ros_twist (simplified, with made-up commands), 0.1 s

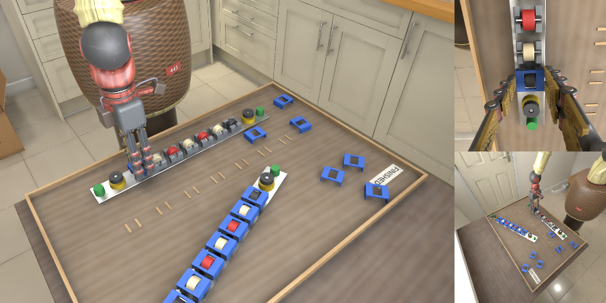R 415 -326 48, 0 0 -100, 97 -23 0, 44. Base. Camera 940 -641 599, -48 57 -67, 78 63 -2

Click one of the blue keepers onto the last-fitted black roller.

twist: {linear: {x: 0.000, y: 0.000, z: 0.000}, angular: {x: 0.00, y: 0.00, z: 0.00}}
gripper: {position: 0.059}
cmd_vel: {linear: {x: 0.000, y: 0.000}, angular: {z: 0.00}}
